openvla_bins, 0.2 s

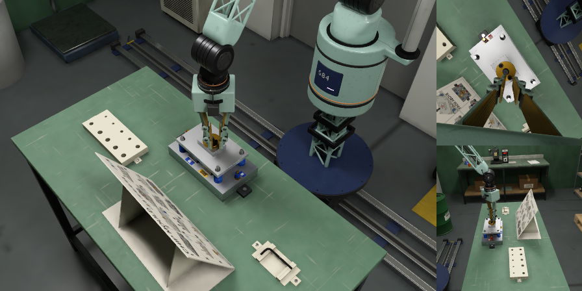R -8 -14 1409, 2 66 75, 100 1 -4, 21. Base. Camera 1198, -1 -66 -75

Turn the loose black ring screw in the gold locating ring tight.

130 127 128 127 88 84 39 128 128 128
